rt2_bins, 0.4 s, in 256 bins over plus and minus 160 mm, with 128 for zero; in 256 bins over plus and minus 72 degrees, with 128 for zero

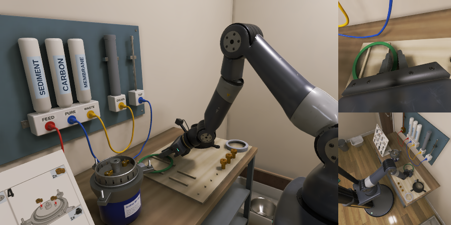R 637 -12 28, 79 24 -57, 29 -96 1, 20. Base. Camera 100 582 457, 61 -73 -29, -77 -63 -4

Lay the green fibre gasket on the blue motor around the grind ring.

0 128 128 128 128 128 128 251 128 128 128
